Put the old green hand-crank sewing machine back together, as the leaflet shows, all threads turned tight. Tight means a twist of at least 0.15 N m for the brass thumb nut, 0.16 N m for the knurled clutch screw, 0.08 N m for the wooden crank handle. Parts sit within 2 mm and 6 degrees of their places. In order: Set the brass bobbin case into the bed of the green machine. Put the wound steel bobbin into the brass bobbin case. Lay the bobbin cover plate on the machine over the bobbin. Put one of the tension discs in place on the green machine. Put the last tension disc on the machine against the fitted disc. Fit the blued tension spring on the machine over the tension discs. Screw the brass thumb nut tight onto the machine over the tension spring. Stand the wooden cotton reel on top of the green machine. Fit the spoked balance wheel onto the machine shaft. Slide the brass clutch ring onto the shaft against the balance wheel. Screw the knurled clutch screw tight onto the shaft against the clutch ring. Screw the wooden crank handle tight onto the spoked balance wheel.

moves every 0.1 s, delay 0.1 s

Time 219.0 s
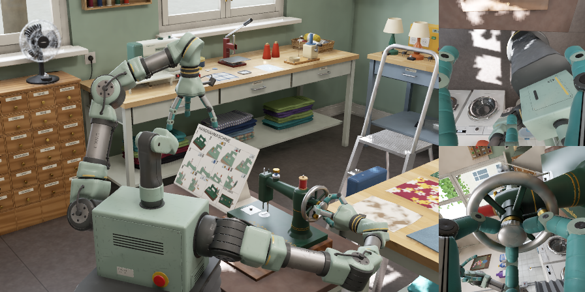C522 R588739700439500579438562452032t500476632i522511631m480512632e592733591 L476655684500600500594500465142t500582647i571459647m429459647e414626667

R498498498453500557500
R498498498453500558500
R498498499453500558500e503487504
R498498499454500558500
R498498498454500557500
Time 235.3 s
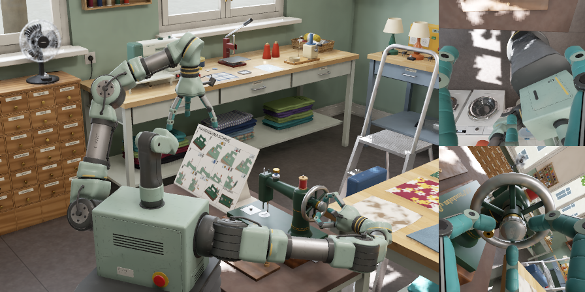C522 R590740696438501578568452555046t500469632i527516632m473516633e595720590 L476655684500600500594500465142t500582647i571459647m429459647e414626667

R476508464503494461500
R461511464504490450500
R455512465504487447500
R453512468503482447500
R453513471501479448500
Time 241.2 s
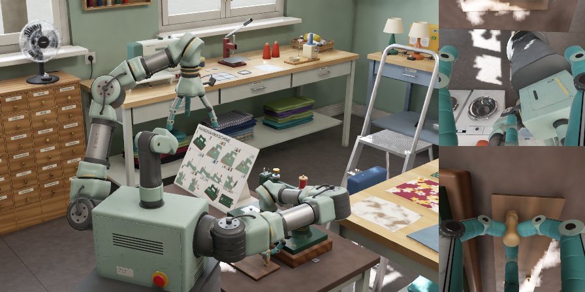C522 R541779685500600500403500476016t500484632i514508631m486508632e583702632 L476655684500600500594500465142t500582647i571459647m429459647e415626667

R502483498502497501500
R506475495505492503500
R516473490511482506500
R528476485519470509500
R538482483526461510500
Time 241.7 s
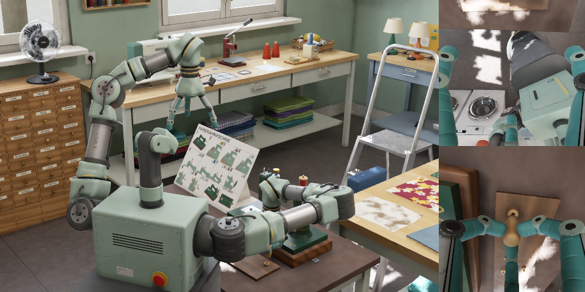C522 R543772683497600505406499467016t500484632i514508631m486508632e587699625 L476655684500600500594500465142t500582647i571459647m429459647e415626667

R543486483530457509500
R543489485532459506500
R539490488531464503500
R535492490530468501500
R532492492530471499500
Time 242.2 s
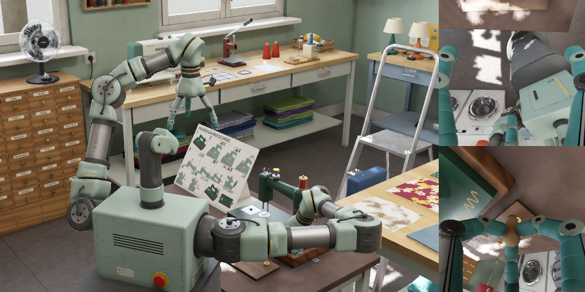C522 R560766677472589537440514422016t500484632i514508631m486508632e596705589 L476655684500600500594500465142t500582647i571459647m429459647e415626667

R530493493529474497500
R529492494529477497500
R528492496529479496500
R527491500530480495500
R525491504532481493500
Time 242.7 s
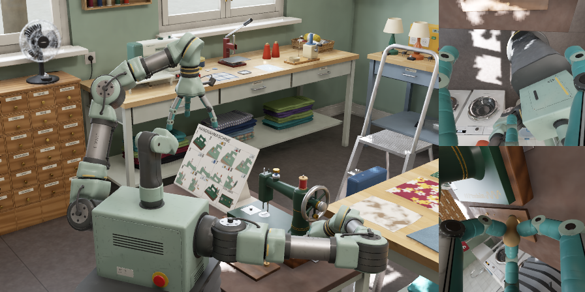C522 R573763675456569558473552419016t500484632i514508631m486508632e595708572 L476655684500600500594500465142t500582647i571459647m429459647e414626667

R524490508534482492500
R525489512537483490500e500517509
R525487516539484489500e499525514
R526486518543485488500e498537521
R528485520547487486500e496544529
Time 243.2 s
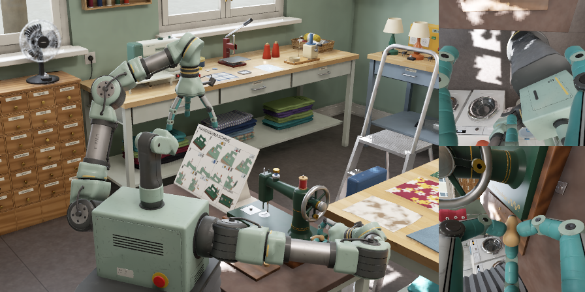C522 R584759679445541573501587451016t500484632i514508631m486508632e595714572 L476655684500600500594500465142t500582647i571459647m429459647e415627667

R529487519547490486500
R526488518545494486500
R518491512533497490500
R508495506
hold
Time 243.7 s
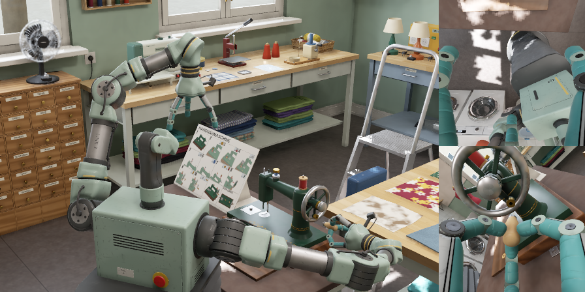C522 R596753687438503579524596515016t500484632i514508631m486508632e593731586 L476655684500600500594500465142t500582647i571459647m429459647e415627667

hold
hold
R498498500
hold
hold
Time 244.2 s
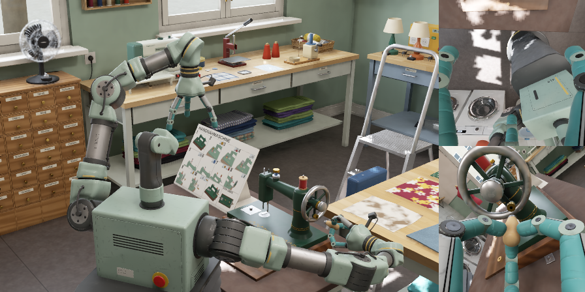C522 R597752688438500579525595520016t500484632i514508631m486508632e592732587 L476655684500600500594500465142t500582647i571459647m429459647e414626667

R498497501m505496496
hold
hold
R498498499
hold
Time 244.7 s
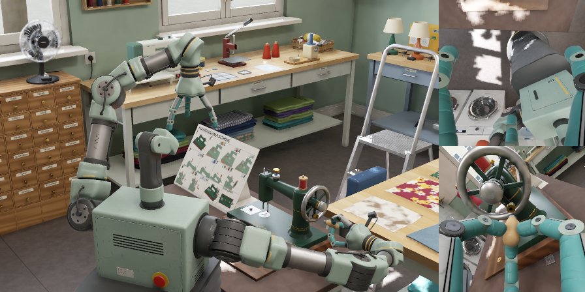C522 R597752688438500579525595520016t500484632i514508631m486507631e592732588 L476655684500600500594500465142t500582647i571459647m429459647e415627667

hold
R492497505
R486497512
R482497516
R483497516
R487498513
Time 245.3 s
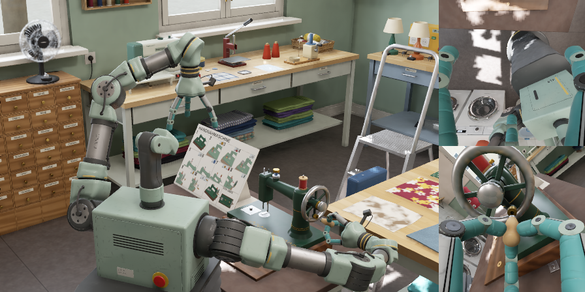C522 R593752693438500579525595520016t500484632i514508631m486507631e592733589 L476655684500600500594500465142t500582647i571459647m429459647e415627667

R491498508
R495498504t500504497i496496497m505496497
hold
hold
hold
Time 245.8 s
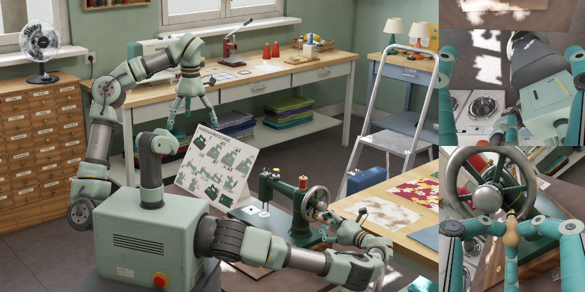C522 R591752695438500579525595520016t500484631i514507631m486507631e592734590 L476655684500600500594500465142t500582647i571459647m429459647e415627667

hold
R497497500486500518500
R497497500471500537500t500504498i495496498m506496497
R498497501459500551500i495496497m506496496
R498497501456500554500
R498497501455500555500
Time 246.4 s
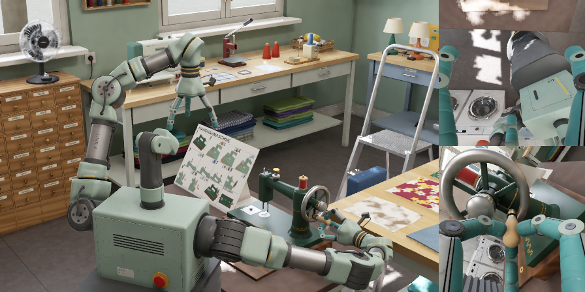C522 R591752695438500579491599493016t500484631i514507631m486508631e592732590 L476655684500600500594500465142t500582647i571459647m429459647e414627667

R497497500455500555500e503490507
R498497500455500556500
R498498501455500556500
R498498501455500556500
R498498501455500555500
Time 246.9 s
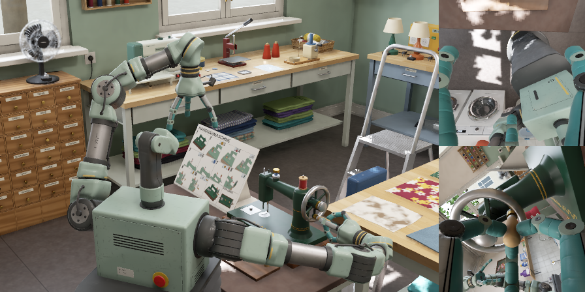C522 R591752696438500579427538443016t500484631i515507631m486508631e593728592 L476655684500600500594500465142t500582647i571459647m429459647e414626667

R497498500455500555500
R497498500455500556500
R497498500455500556500i493497497m505495497e502490508
R498498501455500556500
R498498501455500555500
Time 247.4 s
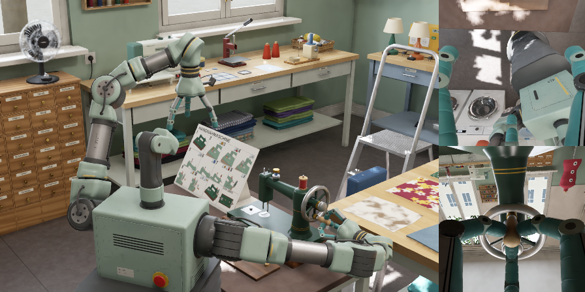C522 R591752696439500579439437452016t500484631i515507631m486508631e594725592 L476655684500600500594500465142t500582647i571459647m429459647e414626667

R498498501455500555500
R497498500455500556500
R497498500455500556500
R497498500455500556500
R498498501455500556500
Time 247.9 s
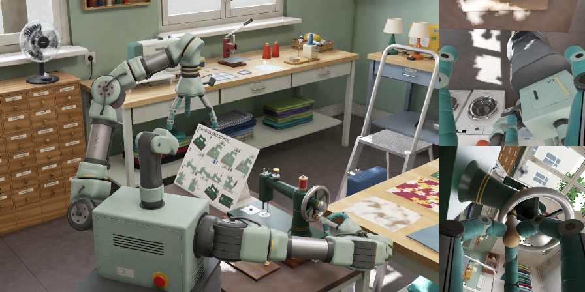C522 R591752696439500579515402511016t500484631i514507631m486507631e594721594 L476655684500600500594500465142t500582647i571459647m429459647e414626667

R498498501455500556500
R497498501455500556500e500491511
R497498501455500555500
R497498501455500555500
R497498501455500556500
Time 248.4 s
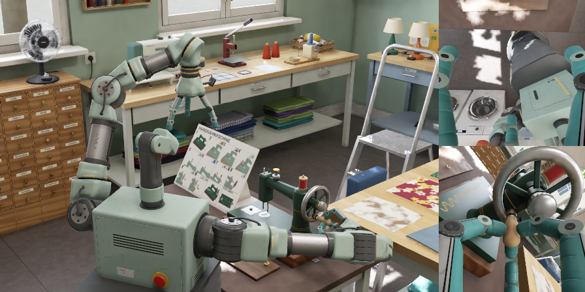C522 R591752696439500579575470559016t500484631i514507631m486507631e595717596 L476655684500600500594500465142t500582647i571459647m429459647e414626667

R497498501458500553500
R498498500470500537500
R498498500484500519500
hold
hold
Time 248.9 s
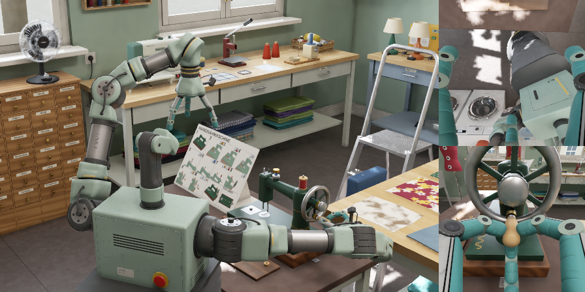C522 R591752696438500579569548554016t500484631i514507631m486507631e595714598 L476655684500600500594500465142t500582647i571459647m429459647e414626667

hold
R497498501501500500500i496498498m504496498
R497498501501500499500t500501499i498499499m501499499
Rt500499500i501500500m499500500
R497498501504500495500t500498500i502501500m498501500
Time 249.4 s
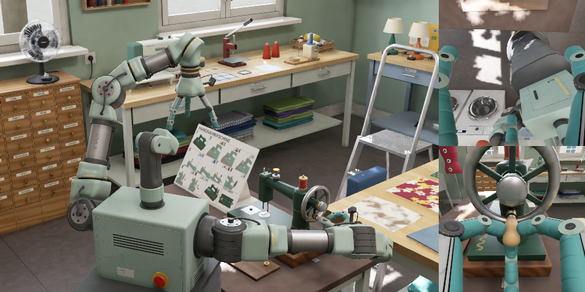C522 R591752696438500579568551553016t500483631i514507631m486507631e595715598 L476655684500600500594500465142t500582647i571459647m429459647e414626667

R498498500517500480500t500497500i503502500m497502500
R498498500531500462500t500496500i504502500m497502500
R500498498541500449500t500495501i504503501m496503501
R500498498545500444500e499507498
R499498498546500442500i502502501m498502501
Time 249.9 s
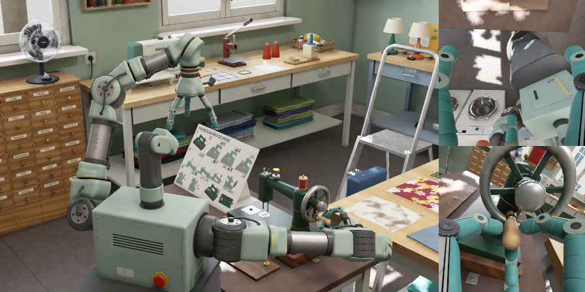C522 R591752696438500579579495562027t500478632i519510632m481510632e595717597 L476655684500600500594500465142t500582647i571459647m429459647e414626667

R498498499547500442500
R498498499547500442500m499501500
R499498499547500442500i501501500
R499498499546500443500
R499498499546500443500
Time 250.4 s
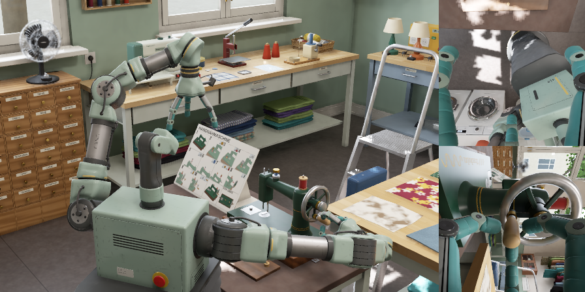C522 R591751696438500579530408524031t500476632i520511632m479512632e594720595 L476655684500600500594500465142t500582647i571459647m429459647e415627667

R499498499546500443500
R499498499547500442500e498507500
R499498499547500442500
R499498499547500442500
R498499499547500443500
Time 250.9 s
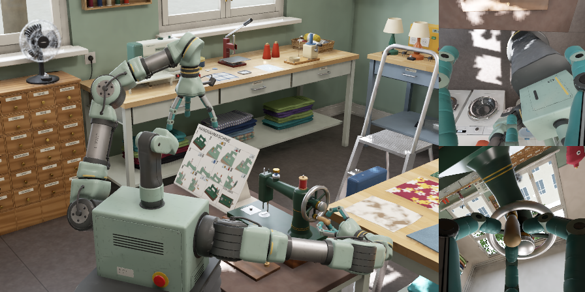C522 R591751696438500579448425459031t500476632i521512632m479512632e594723593 L476655684500600500594500465142t500582647i571459647m429459647e414626667

R498499499547500443500
R498498499546500442500
R499498499546500442500
R499498499547500442500e498508502
R499498499547500443500
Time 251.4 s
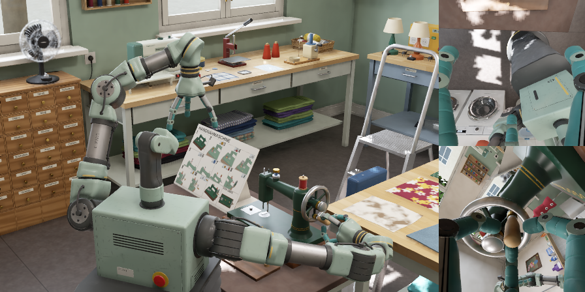C522 R591752696438500579424527440031t500476632i521512632m479512632e593728592 L476655684500600500594500465142t500582647i571459647m429459647e414626667

R498498499547500443500
R498498499547500443500
R498498499547500442500
R499498499547500442500
R499498499546500443500
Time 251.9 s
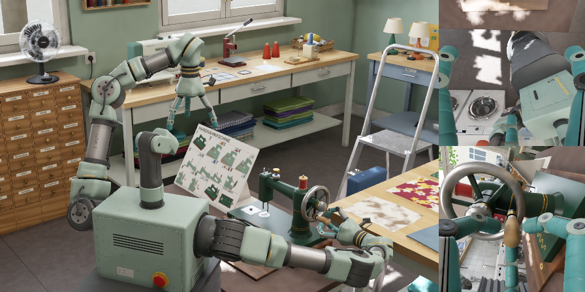C522 R591752696438500579486598489031t500476632i521512632m479512632e592732591 L476655684500600500594500465142t500582647i571459647m429459647e414626667

R499498499544500446500e497508502
R499498499531500462500
R499498499516500480500
hold
hold
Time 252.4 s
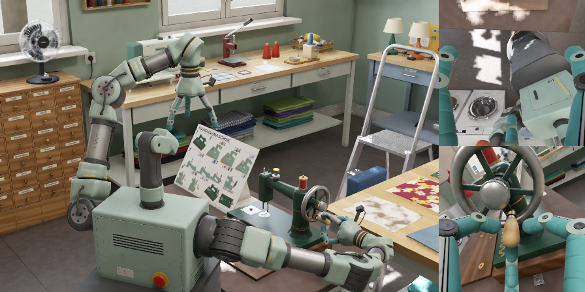C522 R591752696438500579544583534031t500476632i521512632m479512632e591735591 L476655684500600500594500465142t500582647i571459647m429459647e414626667

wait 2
R498498499
Rt500505500i493496500m504498500
Ri492495500
Ri496498500m504498500
Rt500503500i496498500m504498500
Rt500503500m504498500
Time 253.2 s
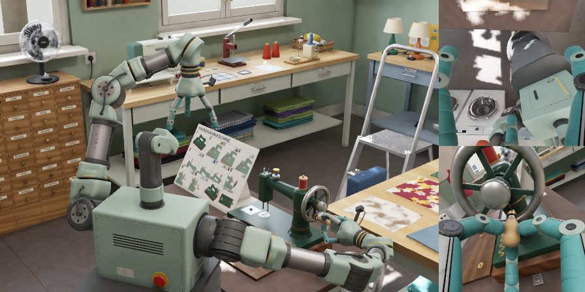C522 R591752696438500579544583534021t500481632i515509633m483510632e591734591 L476655684500600500594500465142t500582647i571459647m429459647e414626667

Rt500503500m504498500
Rt500499500i499500500m501500500
Rt500501498i496498497m503498497
Rt500503497i493496495m506496495
Rt500505497i491495494m508495495
R498498499493500509500i492496495
R499498499479500527500m507497496
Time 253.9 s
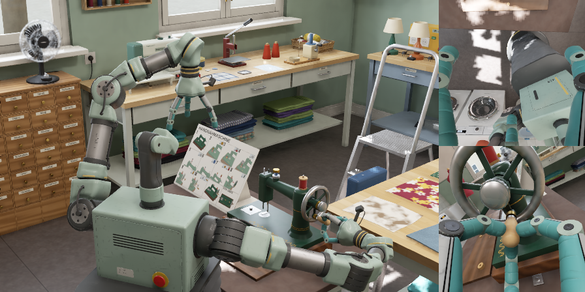C522 R591752696438500579543583534016t500483631i513507632m485508632e591735591 L476655684500600500594500465142t500582647i571459647m429459647e414626667

R499498499466500542500
R499498499459500550500
R499497499457500553500
R499497499457500554500m507496496
R498497499457500553500
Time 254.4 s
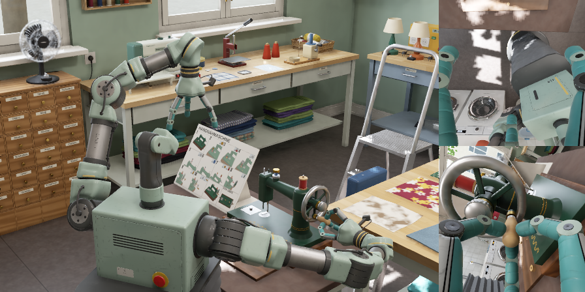C522 R591752696438500578480597485016t500483631i513507632m486508632e592732591 L476655684500600500594500465142t500582647i571459647m429459647e414626667

R498498499456500553500e502489503
R498497499456500553500
R499497499456500553500
R499497499457500553500
R499498500457500554500
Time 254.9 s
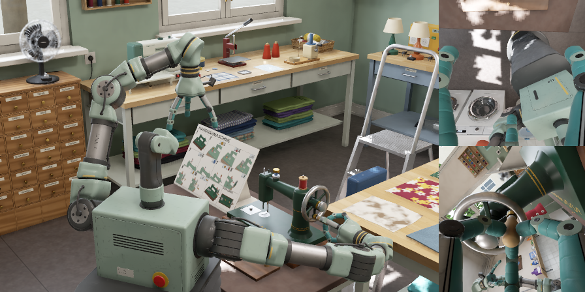C522 R591752696438500579424527440016t500483631i513507632m486508632e593728592 L476655684500600500594500465142t500582647i571459647m429459647e414626667

R499498500457500554500
R498498500456500553500
R498498499456500553500e502490507
R498498499456500553500
R498498499457500553500
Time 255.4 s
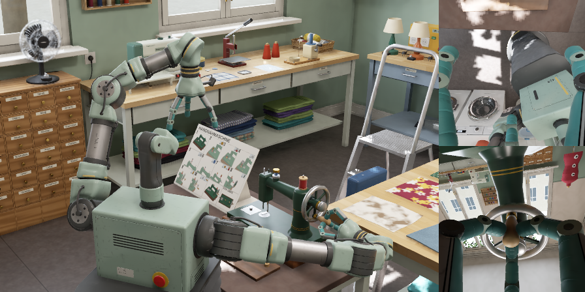C522 R591752696438500579444430456016t500483632i513507632m486508632e594725593 L476655684500600500594500465142t500582647i571459647m429459647e414626667

R499498499457500553500
R499498499457500554500
R499499499456500554500
R498499499456500553500
R498499499457500553500
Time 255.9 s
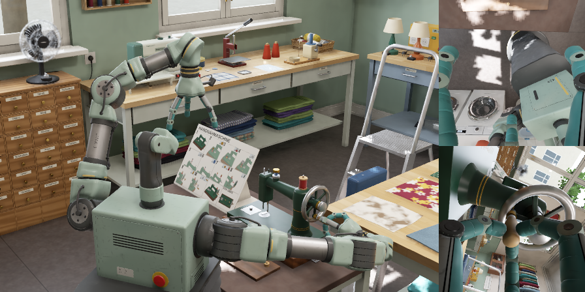C522 R591751696438500579519403515016t500483631i513507632m486508632e594721594 L476655684500600500594500465142t500582647i571459647m429459647e414626667

R499499499457500553500e500491509
R499499500457500554500
R499499500456500554500
R499499500456500553500
R499499499457500553500i491498496m506495496
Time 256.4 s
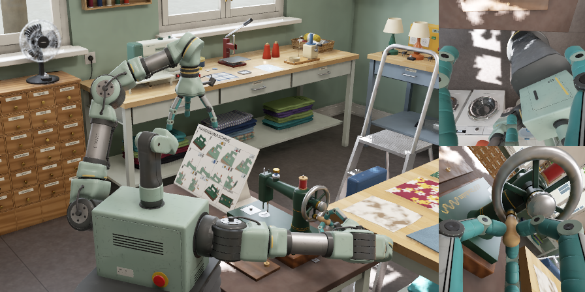C522 R591751696438500579576473559016t500483631i513507632m486508632e595717596 L476655684500600500594500465142t500582647i571459647m429459647e414626667

R498499499457500553500
R498499499465500544500
R498498499478500527500
R499498499
hold
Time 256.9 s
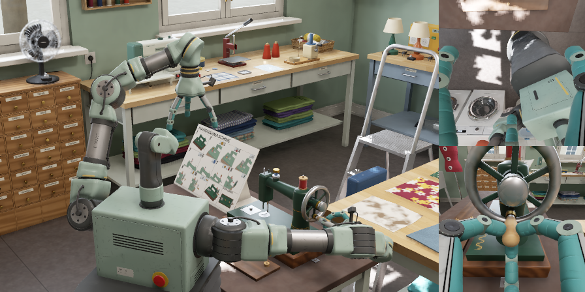C522 R591752696438500579568551553016t500483632i513507632m486508632e595715598 L476655684500600500594500465142t500582647i571459647m429459647e414626667

hold
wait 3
R499498498
hold
hold
Ri494498496m506497496
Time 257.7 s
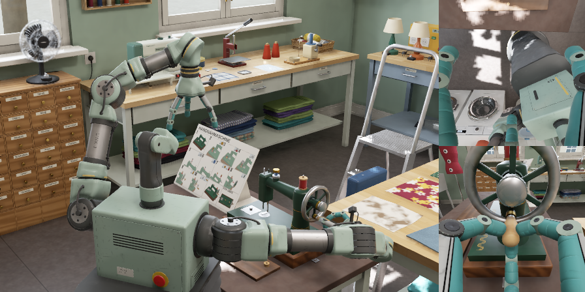C522 R591752696438500579567552553016t500483632i513507632m485508632e595715598 L476655684500600500594500465142t500582647i571459647m429459647e414626667

R499498498501500499500t500501500i498499499m502499499
Rt500499500i501500500m499500500
R499499498504500495500t500498500i502501500m498501500
R499499499517500479500t500497500i503502500m497501500
R499498499531500461500t500496500i503502500m497502500
R498498500541500449500t500494500i506504500m496503500e499507498
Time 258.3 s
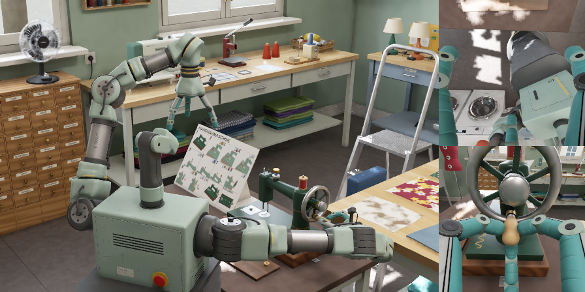C522 R591752695438500579571542556020t500481632i515508633m483509632e595715597 L476655684500600500594500465142t500582647i571459647m429459647e414626667

R498498499545500444500t500497500
R498498500547500443500
R498498499547500442500m499501500
R499498499547500442500
R499498499546500442500
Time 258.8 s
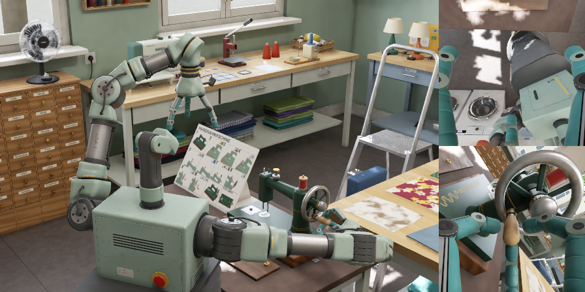C522 R591752695438500579565443550031t500476632i521512633m480511633e594719595 L476655684500600500594500465142t500582647i571459647m429459647e414626667

R499498499546500443500e499508501
R498498499546500443500
R498498499547500442500
R498498499547500442500
R499498499547500442500
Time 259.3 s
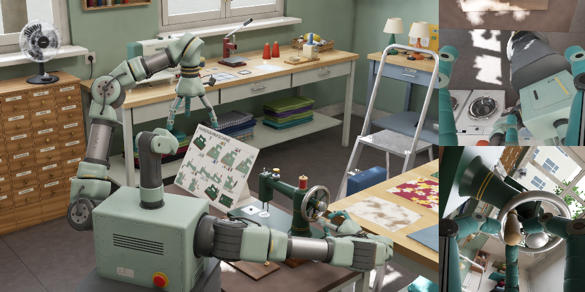C522 R591752695438500579488401490031t500476632i521512633m479512633e594722593 L476655684500600500594500465142t500582647i571459647m429459647e414626667

R499498500546500443500
R499498500546500443500
R498498500546500443500e498507501
R498498499547500442500
R498498499547500442500
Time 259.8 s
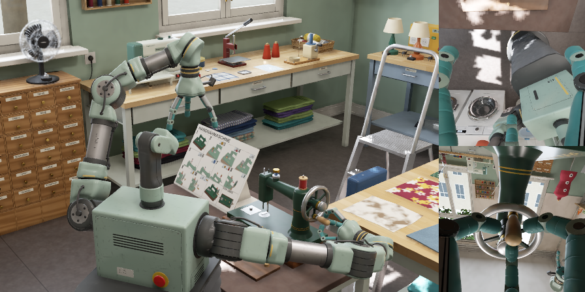C522 R591752695438500579425471441031t500476632i521512633m479512633e593726592 L476655684500600500594500465142t500582647i571459647m429459647e414626667

R498498499547500442500
R498499499547500443500
R498499499547500443500
R499499499547500443500
R499498499546500442500e498508502
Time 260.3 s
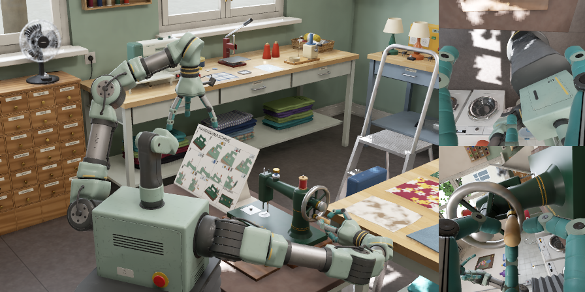C522 R591752695438500579447574458031t500476632i521512633m479512633e592730591 L476655684500600500594500465142t500582647i571459647m429459647e414626667

R499498499546500442500
R498498499547500442500
R498498499544500446500
R498498500531500462500
R498498500516500481500
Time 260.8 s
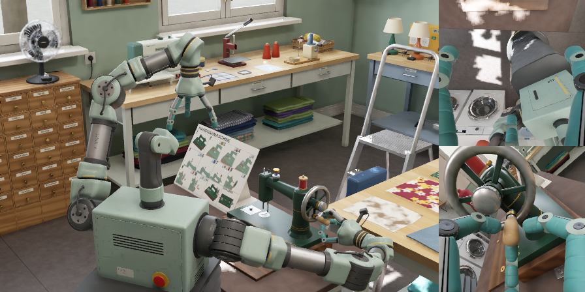C522 R591752695438500579529593522031t500476632i521512633m479512633e591734590 L476655684500600500594500465142t500582647i571459647m429459647e414626667

hold
R499498499
hold
Rt500504500i496498499m504498500
Rt500505500i495497499
Ri495497500m504498500
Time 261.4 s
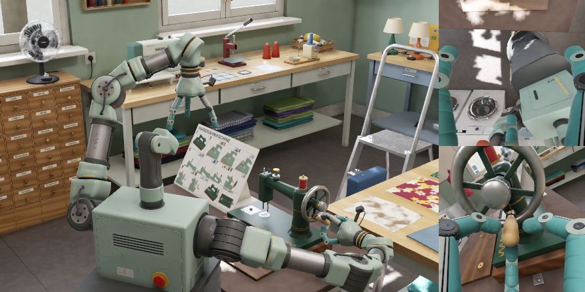C522 R591752695438500579544583534030t500477632i520512633m480511633e591735590 L476655684500600500594500465142t500582647i571459647m429459647e415626667

Rt500503500i496497500m504498500
Rt500503500i496498500m504497500
Rt500503500i496498500m504498500
Rt500499500i499500499m501499499
Rt500501499i497498498m503498497
